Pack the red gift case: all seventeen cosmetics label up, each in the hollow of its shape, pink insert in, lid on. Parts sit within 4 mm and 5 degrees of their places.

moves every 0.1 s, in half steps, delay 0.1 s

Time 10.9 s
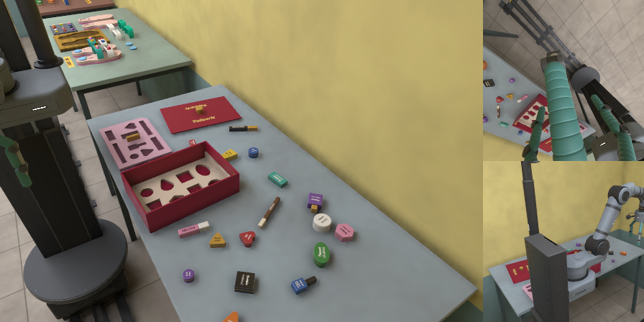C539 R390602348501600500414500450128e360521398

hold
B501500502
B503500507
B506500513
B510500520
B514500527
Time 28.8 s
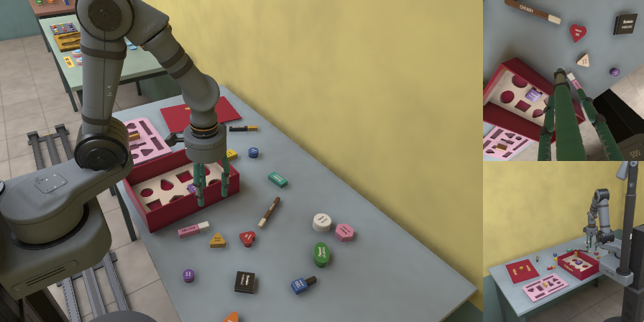C539 R482658406500600501549501413065e443539399

R558512382498512501500
R556516382498512501500e558514445
R555524385498510499500
R552534390498508499500
R548544404498506499500
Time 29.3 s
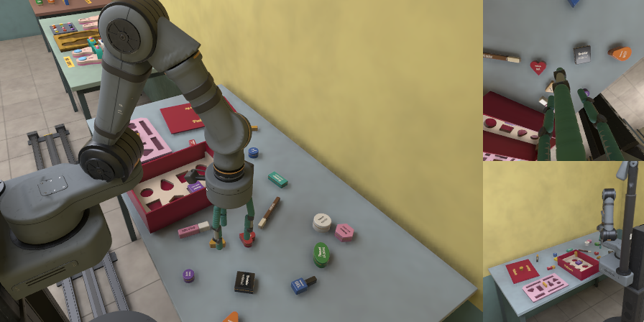C539 R496663375500600501540501408066e459542383

R536554426
R522550456499502498500
R509538481
R503522495
R500510500
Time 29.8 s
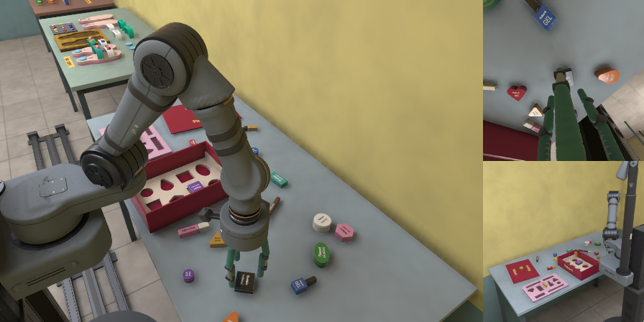C539 R503675360499600501537501407066e475549369

hold
hold
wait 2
R501508498
R501516496
R502522493
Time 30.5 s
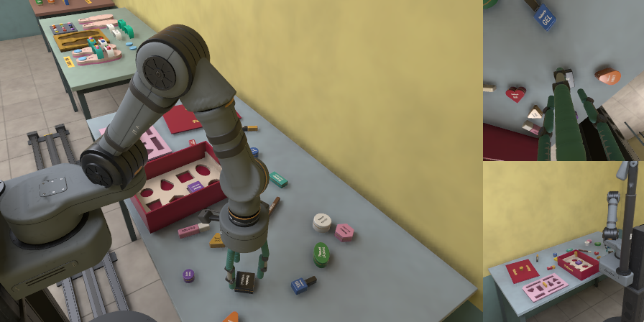C539 R503675360500600500537500407066e476551369

R501522496
R501518498
R500512500498502501483
R500508500
R500502500500500500500
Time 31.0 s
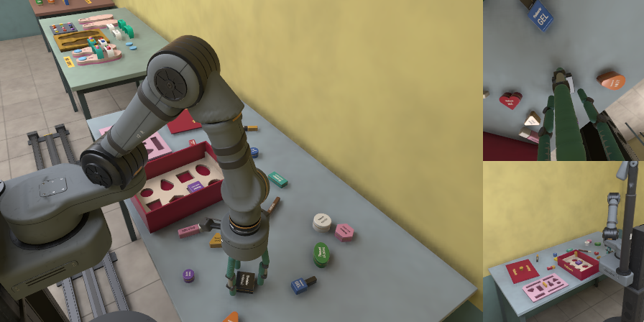C539 R503681359500600500537500407065e480554367

R500500500
hold
hold
R500496500500500500495
R498484501
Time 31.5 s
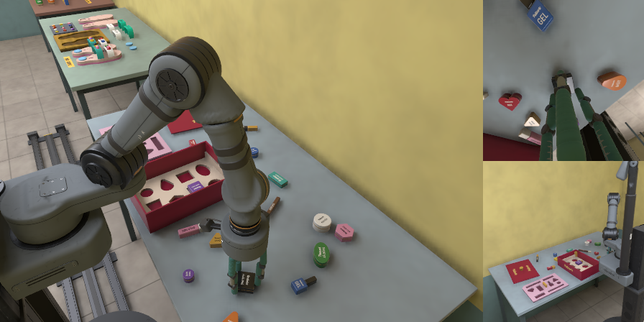C539 R503681359500600500537500407053e480554367

R497470505
R491452519500498500500
R480436537500494500500
R464434567500488500500
R451442592500484500500
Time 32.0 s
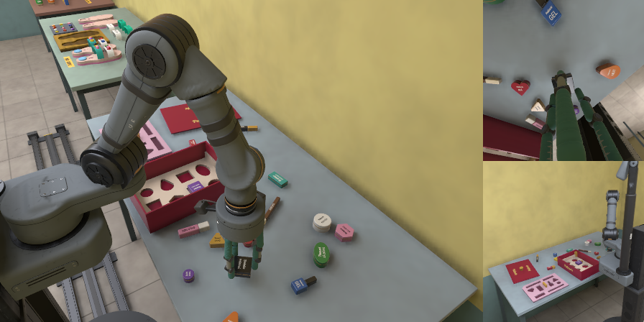C539 R500669365500600500539500408053e471547372

R442456610499478502500
R439466617501474502500
R438476617501472502500e425488575
R436482620501470502500e426496579
R436488620501468502500e432498571
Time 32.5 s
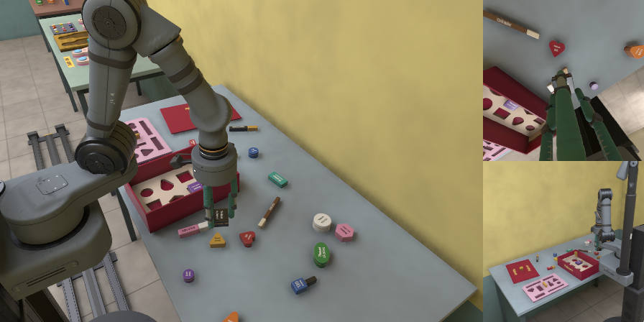C539 R485659395500600499559499419053e450540392

R436492620500466500500e440498562
R438494619502468499500e447500554
R437496622502468501500e455502551
R437502622502470501500e464506553
R440508619502472501500e472510559
